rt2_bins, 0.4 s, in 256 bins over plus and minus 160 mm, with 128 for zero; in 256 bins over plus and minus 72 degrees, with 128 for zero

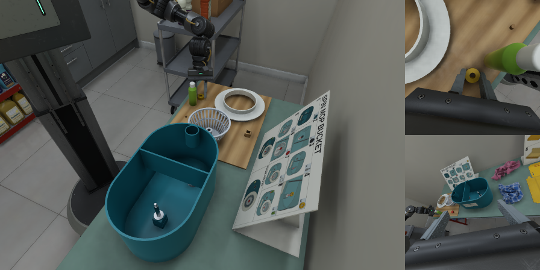R 441 -199 460, 47 69 -55, 66 -69 -30, 110. L 225 537 26, 27 -20 -94, -58 -81 0, 30. Base. Camera 931 16 705, -54 41 -74, 60 80 0

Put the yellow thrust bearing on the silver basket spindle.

0 128 128 128 128 128 128 0 128 128 143 128 128 128 255 128 128 128
